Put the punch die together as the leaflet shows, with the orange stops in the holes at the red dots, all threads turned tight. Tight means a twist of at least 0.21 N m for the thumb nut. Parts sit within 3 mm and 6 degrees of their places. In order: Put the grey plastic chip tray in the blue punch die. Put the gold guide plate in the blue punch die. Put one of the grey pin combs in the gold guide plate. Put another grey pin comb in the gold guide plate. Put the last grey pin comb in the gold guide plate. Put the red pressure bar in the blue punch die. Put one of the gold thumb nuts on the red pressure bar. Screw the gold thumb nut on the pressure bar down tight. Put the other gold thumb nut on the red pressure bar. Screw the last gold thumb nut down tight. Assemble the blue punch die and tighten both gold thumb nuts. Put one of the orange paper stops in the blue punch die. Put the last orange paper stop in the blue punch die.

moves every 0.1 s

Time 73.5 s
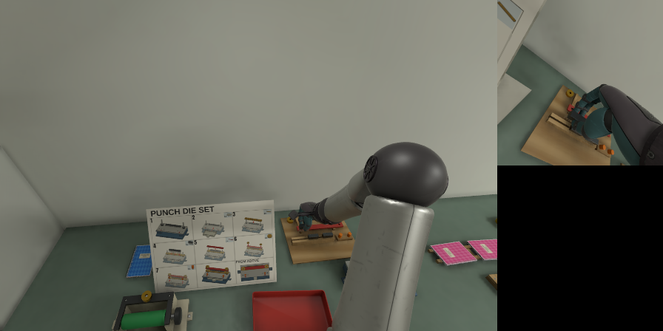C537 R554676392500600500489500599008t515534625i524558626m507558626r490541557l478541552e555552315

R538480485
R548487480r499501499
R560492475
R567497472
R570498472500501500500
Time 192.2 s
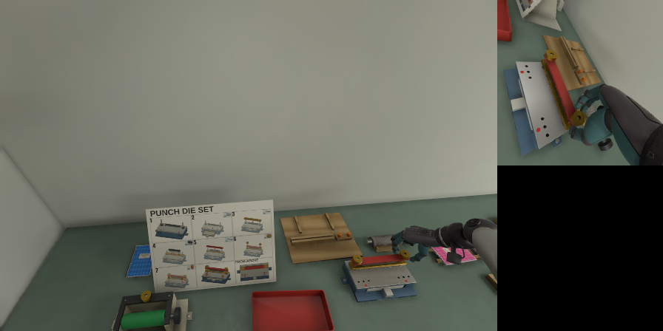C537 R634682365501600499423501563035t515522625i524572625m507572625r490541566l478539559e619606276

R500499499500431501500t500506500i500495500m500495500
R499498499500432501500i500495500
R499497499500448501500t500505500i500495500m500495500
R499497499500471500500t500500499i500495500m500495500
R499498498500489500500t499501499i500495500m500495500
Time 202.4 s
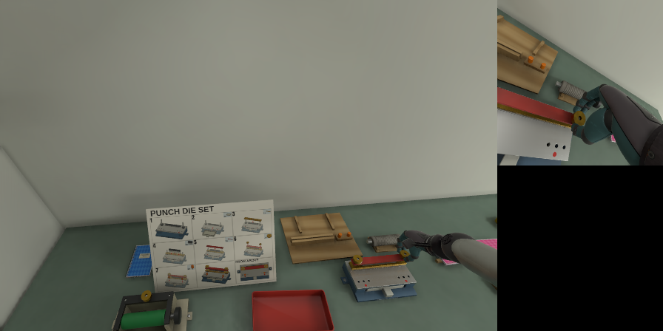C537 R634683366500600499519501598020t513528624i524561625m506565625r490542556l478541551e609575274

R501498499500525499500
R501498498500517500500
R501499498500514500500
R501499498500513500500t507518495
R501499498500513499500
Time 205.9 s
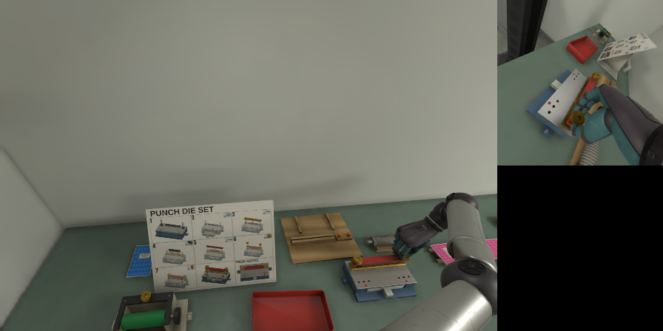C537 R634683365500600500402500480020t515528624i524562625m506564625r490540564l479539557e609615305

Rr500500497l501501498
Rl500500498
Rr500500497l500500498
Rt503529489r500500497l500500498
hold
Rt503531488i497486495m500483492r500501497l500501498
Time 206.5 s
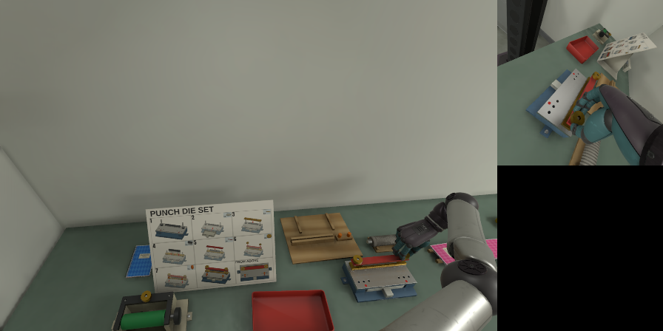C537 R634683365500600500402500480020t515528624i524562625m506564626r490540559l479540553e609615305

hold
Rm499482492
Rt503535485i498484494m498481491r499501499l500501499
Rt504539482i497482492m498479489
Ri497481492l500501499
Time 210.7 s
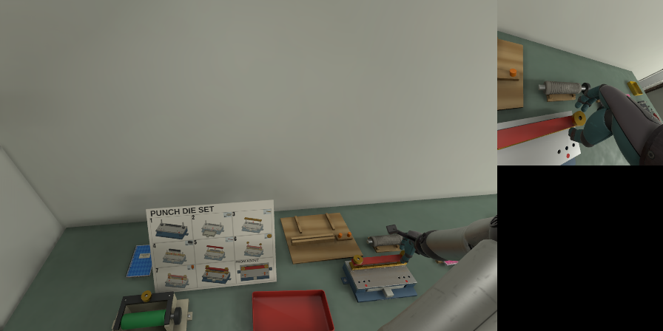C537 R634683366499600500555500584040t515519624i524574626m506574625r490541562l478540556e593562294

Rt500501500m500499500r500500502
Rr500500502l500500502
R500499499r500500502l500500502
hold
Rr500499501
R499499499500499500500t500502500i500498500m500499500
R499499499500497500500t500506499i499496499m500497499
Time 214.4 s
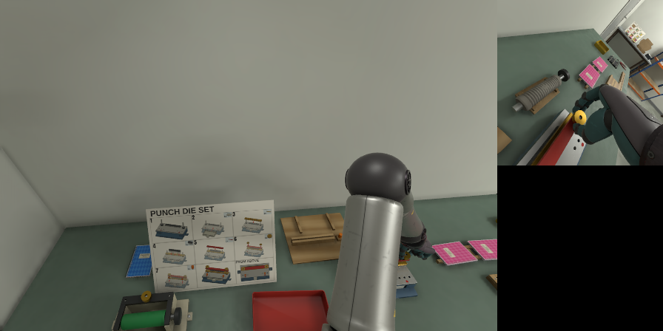C538 R635683365500600500595500530017t510530623i526559624m510567625r490542556l478542551e554567329

R500499496500519500500t514537482m495475488
R500499496499518500500
R500499496499517500500t517537482
R500499495499517500500
R500499495499517500500
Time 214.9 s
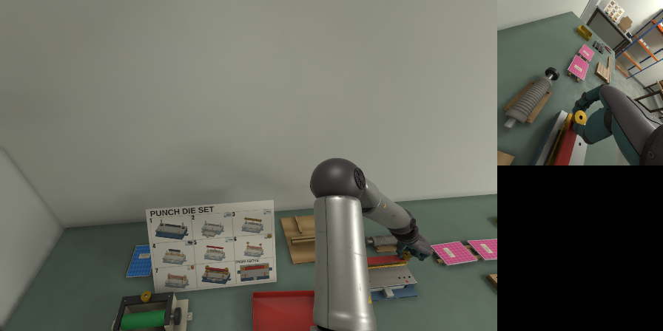C538 R635683365500600500600500505018t511530623i526559624m509567625r490543556l478542551e542576337

R500499496499518500500t516537481
R499499499500496500500
hold
R499499498501491500500
hold
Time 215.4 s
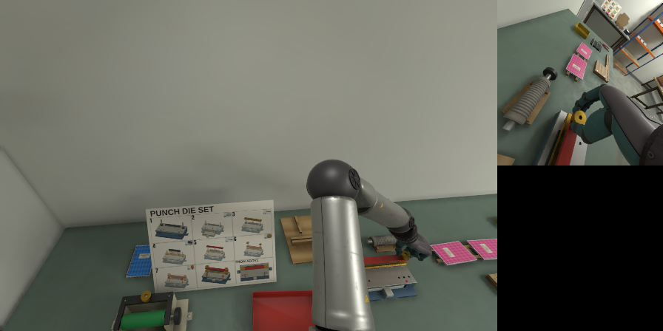C537 R635683366500600500600500504018t516530623i526560625m508567625r490543556l478542551e541576338

hold
R499498499t507522492i497490496m498486494
Rt500502500i500499500m500498500
Rt500498500i500502500m500502500
R500498499t500496500i500504500m501503500
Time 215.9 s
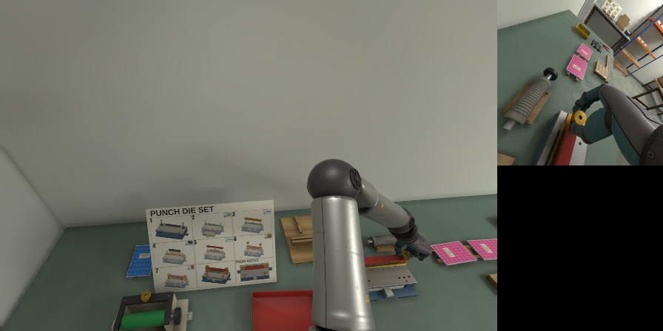C537 R635682366500600500600500504022t516528624i526562625m508569626r490543556l478542551e542576338

Rt501491500i501510500m500508500r500499502l500499501
Rt500490500i500512500m499509499r500499504l500498504
Rt499494500i498509500m499504499l501497504
R500498499m499499499r500499506l501498505
R499492499i498500500m499497500
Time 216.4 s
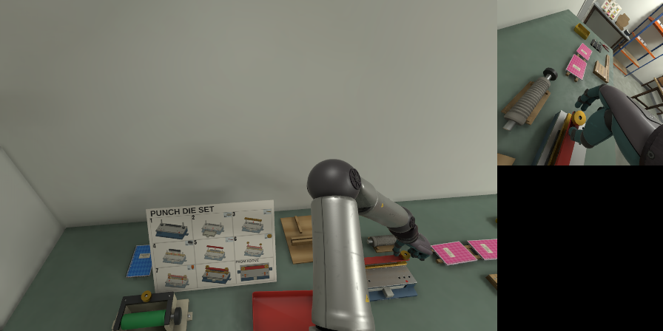C537 R635682366500600500600500504040t515520624i524574625m507575625r490541562l479539556e542576338

R499484499500499500500r500499505
R495478498500493500500t500501501r500500502l500500502
R491477497500484500500r500500502
R483483496500471501500l500500502
R477491495500460501500
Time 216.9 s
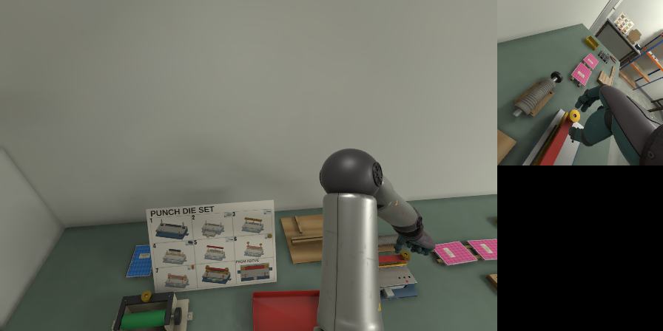C537 R631675365500600500596501527038t515520625i524573625m506574625r490540565l479539559e545565330

R474495496500456500500
R475496497501457500500
R476497498501459500500
R477497498501461500500
R477497498501462500500
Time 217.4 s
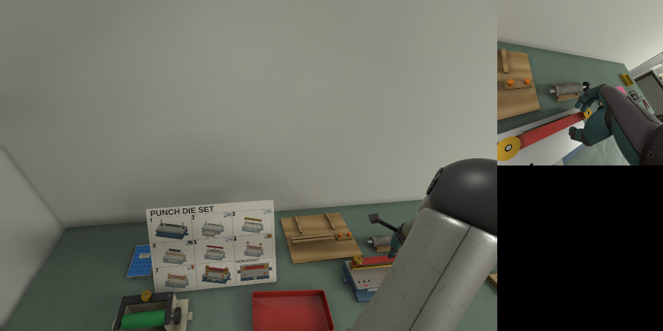C537 R621674364500600499566501575038t515521625i524573625m506574625r490540566l479539559e571550303

R477498497501461500500
R477498496501460501500
R476498496501458501500
R474498496501455501500e564548431
R472498496501451501500e558559440
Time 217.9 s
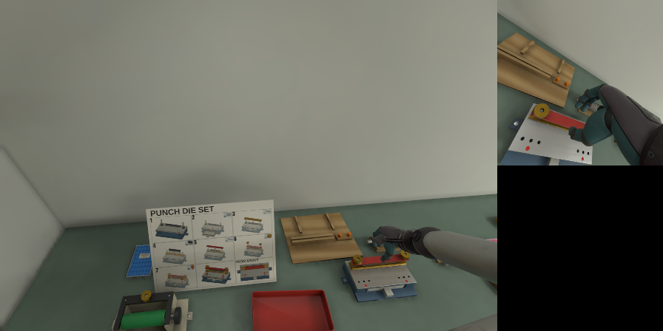C537 R608674363501600499501501600038t515521625i524573625m506574625r490540566l479539559e598560274

R471498496501449501500e550566453
R471498496501448501500e541567470
R471500495501449502500e531559488
R472503495500452502500e522550504
R476510496500461501500e515539512
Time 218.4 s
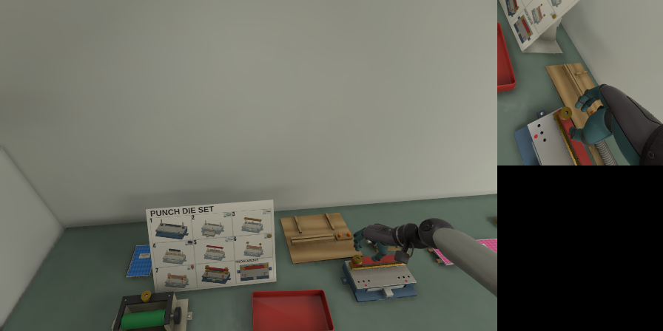C537 R596674362500600500432500573038t515521625i524573625m506574625r490540566l479539559e615585262

R481516498500472501500
R489518498500484501500
R494517498t500505499i500496500m500496500
R498514498499498500500
R499511499t500505500i500496500m500495500
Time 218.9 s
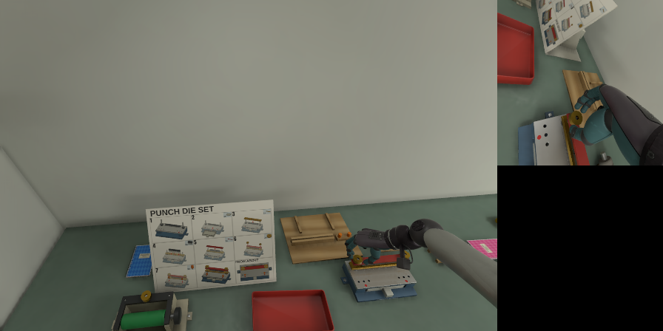C537 R593681361500600500419500558030t515524624i524570625m506570625r490540566l479539559e618595267

R499507500t500503500i500496500m500495500
Rt500503500i500496500
Rt500504500i500496500m500495500
Ri500496500m500495500
Rt500499500i499500500m500499500
Rt501513496i499494498m500494497r500500499
Rt503529489i498486495m499488494r500500497l501501498
Rt505540482i498480493m499481491
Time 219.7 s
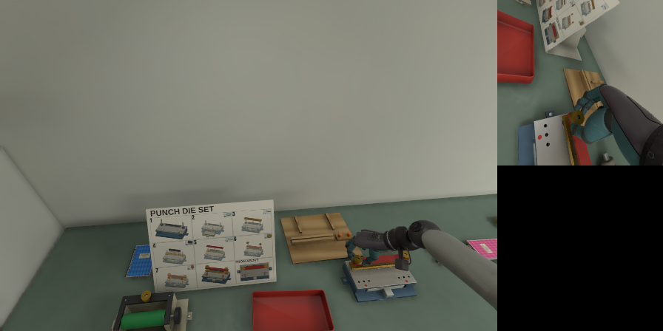C537 R593683361500600499419500558021t515529624i524565625m506565625r490540565l479539559e618596267

Rt505538482r500500497l501501497
R498499499t505538482i497479493r500500497
R497499499l500500498
Ri496479492m499482492r499500497l500500498
Rl500500498
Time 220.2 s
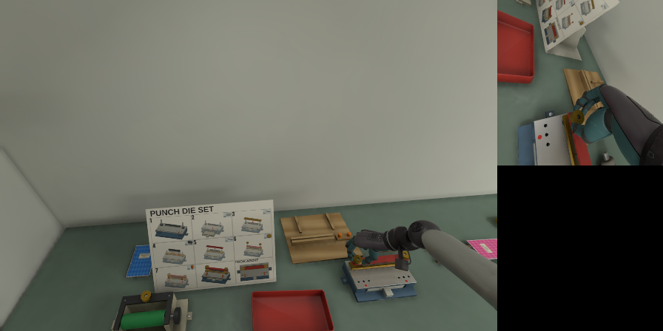C537 R592683361500600499419500558019t515529624i525564625m505563624r490540560l479540555e618596267

Rr500501497l500500498
R498499500
Rr500501498l500501498
R498499500501508500500
R498499500501525500500
R497499500500542500500t506539481r500501499l500501499
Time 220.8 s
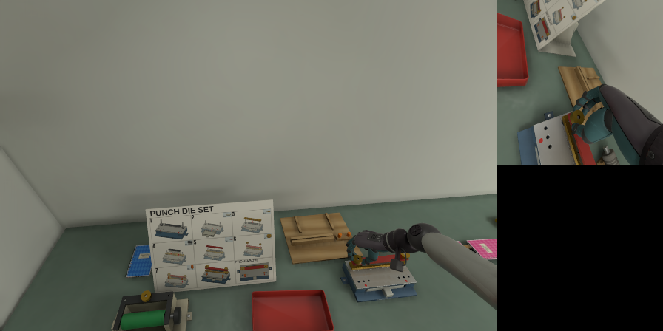C537 R592683361500600500430500571018t512529624i525563625m505563624r490541557l478541552e617593266

R497499500500551500500
R497500501500553500500t512539481i496482493
R497500501500552500500
R499499501501548500500t521538481i496486494m500480490r499501499
R500498501501537499500t525538482m500479490
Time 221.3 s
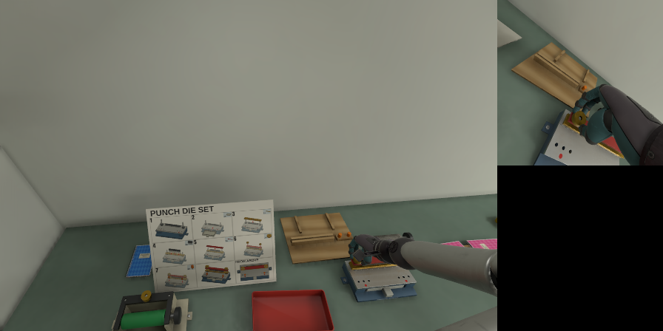C537 R592683361499600499497501600012t498534620i525558624m505564625r490543556l478542551e601564278

R500497500501526499500
R499499499500496500500t521537484i495484494m501478491
hold
hold
Ri495481493
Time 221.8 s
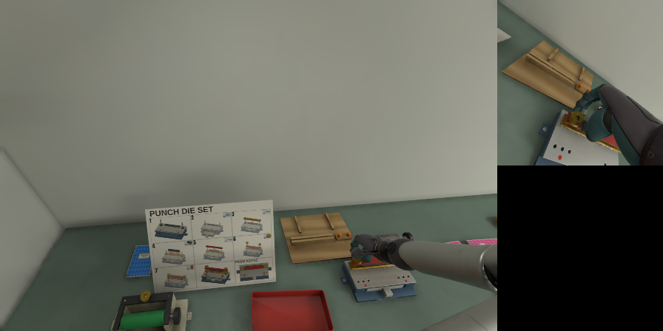C537 R592683362499600500498500600005t498541619i524561625m511561625r490543556l478542551e598562280

hold
Rt519529487i496480492
Rt517519493i497488494m495487493r500499502l500499501
R494499496t511498502i498501499m496499498r500498506l501499503
Rt514482505i500511500m496511500l501498507
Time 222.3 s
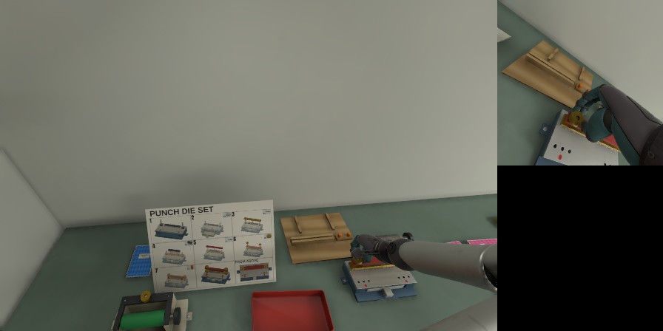C537 R592683361499600500499500600008t498539619i525562625m508562625r490541559l478541553e598562280

R494499497t515479505i500513500m498513500r500499508l501498506
Rt518480504i500512500m499513500
Rt512489501i499505500m499505500r500499503l500499502
Rt503498500r500500502l500500502
Rt499502500i499499500m500498500
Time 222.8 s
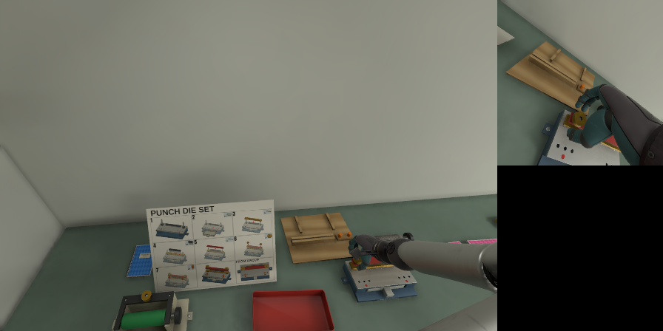C537 R592683361499600499498501600042t517518624i524574625m506575625r490540566l478539559e598561280

Ri500499500
hold
R500500499
hold
hold
R500499500
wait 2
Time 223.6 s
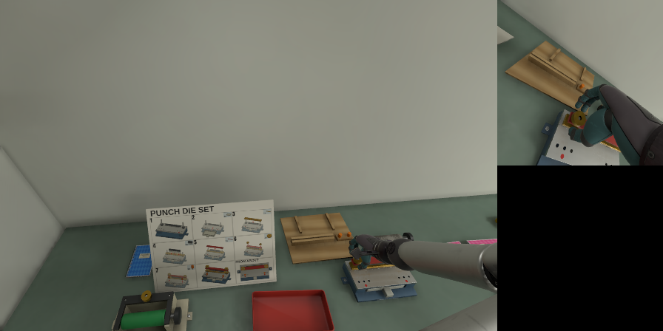C537 R592683361499600499498501600039t516520624i524574625m506573625r490541566l478539560e598561280

R499499499500498500500t500503499i500499500r500500499
R499499499500495500500t500510498i499496499m500496499r500500498l501500498
R500499499500489499500t500504500i500499500m500499500r500500499l501500499
R502499499500485499500t500510498i500495499m500495499r500500498l501500498
R502498500500487499500t499496501i500498501m500497501r500500501l500500501
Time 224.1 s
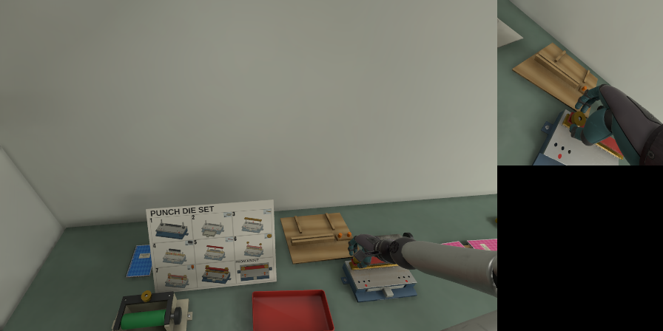C537 R592683361500600499487501599031t516525624i524571625m506571624r490540565l479539559e603566276

Ri500497501
Ri500498501m500497501
Ri500495500m500496500
Ri500494500m500495500
Ri500494500m500495500
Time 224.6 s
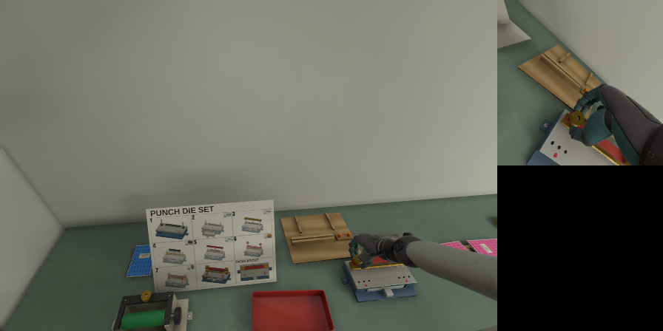C537 R593683361500600499481501598028t515522624i524565626m506565625r490540566l479539560e605569273

Ri500499500m500495500
Rt501514497i499493497m500495497r500500499l500500499
Rt503529491i498486495m499488494r500500497l501500497
Rt505541483i497480492m499482490
Rt504537484i497480492r500500497
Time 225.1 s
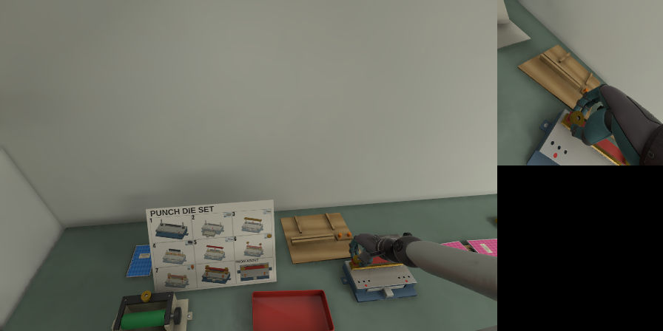C537 R592683361500600499481501598020t515527623i524563625m506562624r490540564l479539557e605569273

Rt505538484i497478492m499481491r500500497l501500497
Ri497478491
Rr500500497
Rt505538483r500501497l500500498
hold
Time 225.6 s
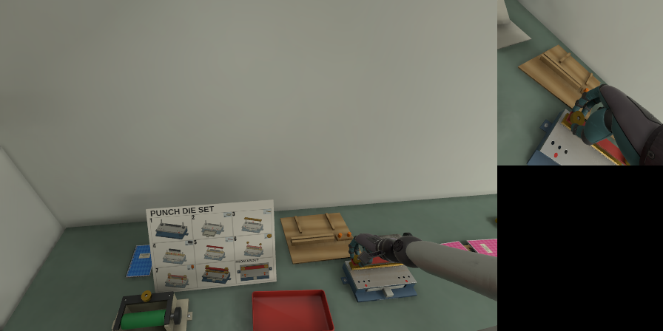C537 R592683361500600499481501598018t514528624i526561625m504562625r490540560l479539554e605569273

hold
R498501499500517500500r500501498l500501498
R498501500500533500500
R498500500500543499500e424448570
R500500500500544499500t511537483i495482492m501480490r500501499l500501499
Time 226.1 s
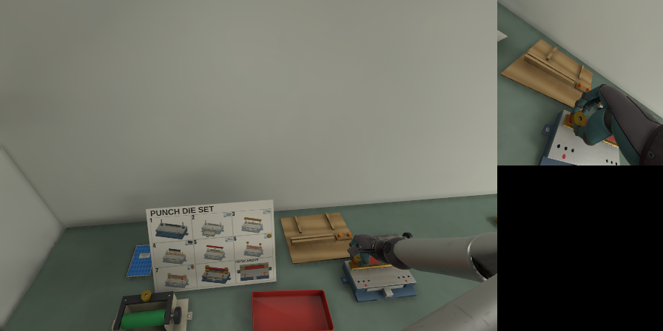C537 R592683362499600499510502599017t506528623i525558624m505563625r490542557l479540552e591557287

R501500499500544499500t516538483
R501500498500543499500
R500500498500542499500t521537483i495484493m495478489r499501499l500501500
R500499498500538498500t524537483m493477489
R500499497499534499500t528537483m493476488
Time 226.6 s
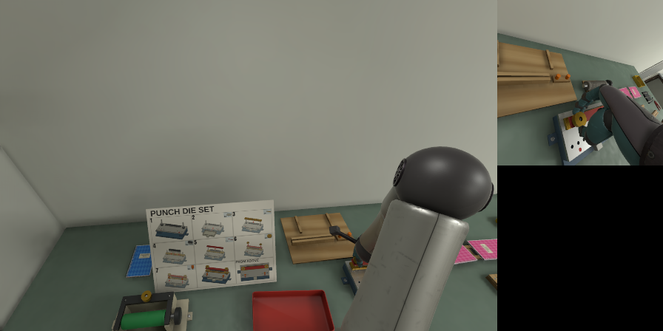C537 R592683362499600500566501575015t503530622i524555623m512564625r490543556l478542551e559550310

R501499498500490500500
Rt523538481i497487494m493473486
Rt500531484i497487494m495475489
Rt494517492
Ri497484494m500480491
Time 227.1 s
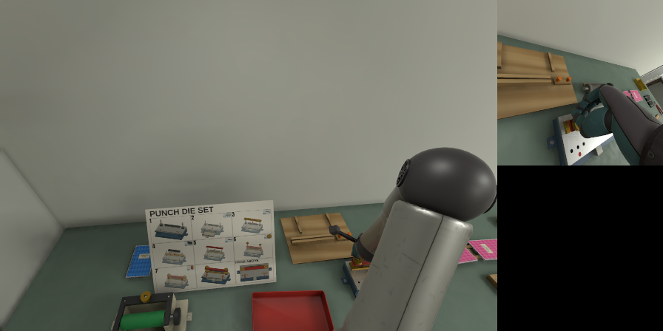C538 R592683363499600500559500581000t525550617i520555623m503559624r489543556l478542551e563550307

Rt496513494i500485494m502482491
R501500491t493498501i503495498m503492496r500498504l501499503
R501500491t491478506i504509501m502508500r501496505l501497505
Rt489470507i502516501m501514500r501498509l501498507
Rt487465507i501515501m500515500
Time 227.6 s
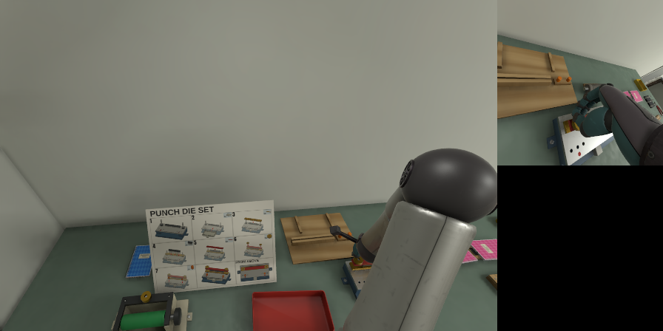C538 R592682363499600501559500581000t526550617i522563625m506565625r490540561l479539556e564550306

Rt485459507m500510500r500501504l500500504
Rt482455506m500503500r500500502
Rt480451505
Rt478449504
Rt480460505i500498500m500499500
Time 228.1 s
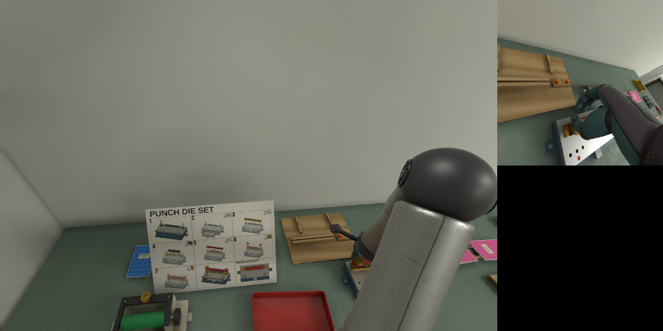C538 R593682364500600502560499580017t524541619i523573625m506574625r490540566l478539560e563549306

R497502486t488477506i500496500m500496500
R497501487t490481505
R497499489t491480505i500498500m500499500
R498497493498499500500t491485505i500496499m500496499r500500499l500500499
R500497495t491486505i500497500m500498500
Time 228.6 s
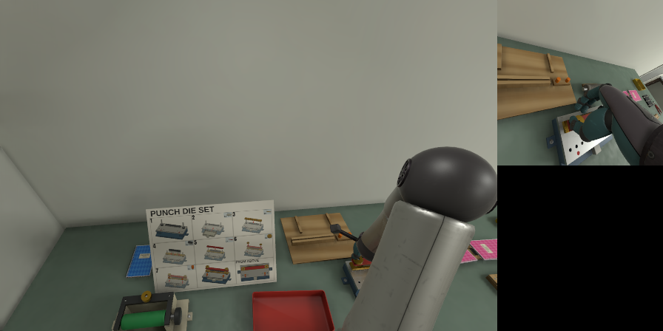C537 R592681363499600500560500580020t524535621i523569625m506570625r490540566l478539559e563548307

R501496499t491490503i500501500m500500501
R501494500500497500500t495490502i500505501m500504501r500500501l501500501
R500494500500494500500i500506500m500505500
R500495498500487500500t499495500m500503500
R500497498500480500500
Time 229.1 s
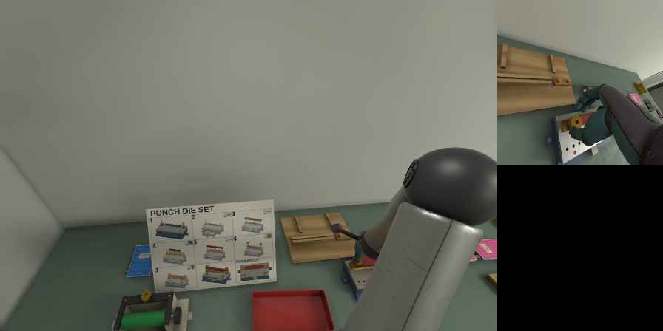C537 R592679363499600499554501584036t515521625i523573625m506573625r490540566l479539560e565547304

R501498497500472500500
R500499497500466500500
R500499497501462501500
R501499497501460501500
R502498497501458501500
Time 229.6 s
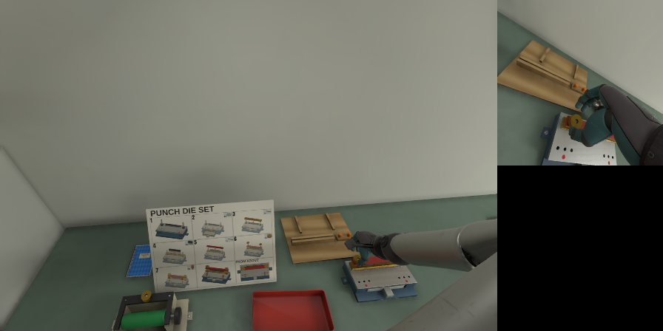C537 R592679362499600498506502600038t515520624i523573625m506573625r490540566l479539560e592556283

R502497498502457500500
R502497498502457500500
R502498497502457501500
R501499497501457501500
R500499497500457501500
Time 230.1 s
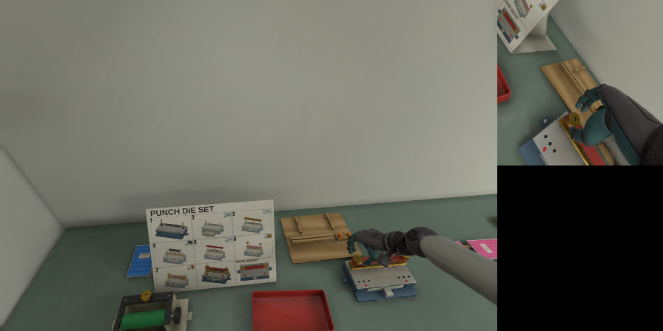C537 R592679361500600500443500582038t515520624i523573625m506573625r490540566l479539560e614584264

R499499497500457500500
R499500497500457500500
R499500497500460500500
R499500497500465501500
R498499498499472500500
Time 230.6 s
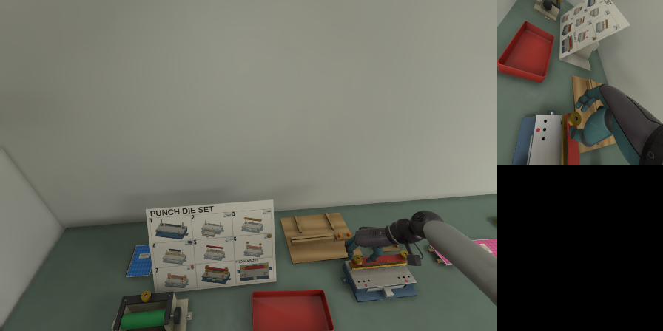C537 R593679360500600500406500534038t515520624i523573625m506573625r490540566l479539560e619598271

R498499498499480500500
R498499499500488500500
R499499498500494500500
hold
R499499499
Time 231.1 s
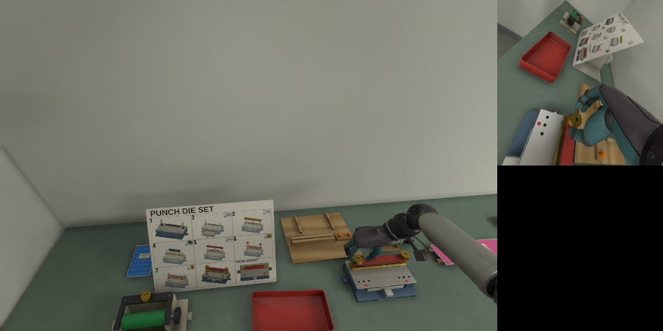C537 R592678360500600500401500515038t515520624i523573625m506573625r490540566l479539560e618600276

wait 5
R498500499
hold
hold
R499499499
hold
hold
R499503501
R499507503t500506500i500496500m500495500
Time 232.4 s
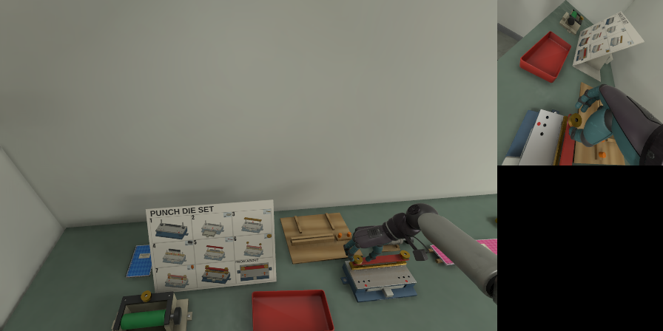C537 R592679360500600500401500515038t515520624i523573625m506573625r490540566l479539560e618600276

R499510503
R500509501i500496500m500495500
Rt500505500i500496500m500495500
R499502499t500499500i500496500m500495500
Ri500496500m500495500
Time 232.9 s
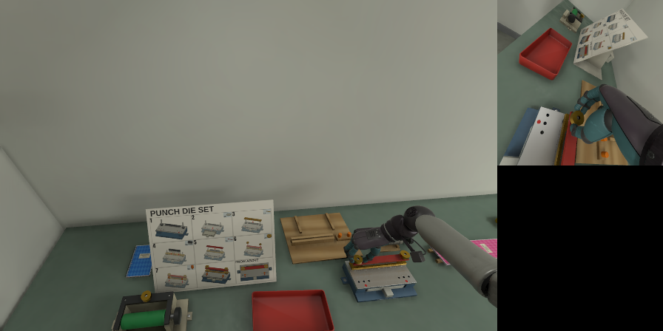C537 R592682361500600499401500515025t515526625i523567625m506566626r490540566l479539560e618602278

Ri500496500m500500499
Ri500496500m500501500
Ri500495500
Rt500507499i500498499m500497499
Rt501517496i499493498m500492497r500500497l500500498
Rt502520494i499492497m500490496l500500497
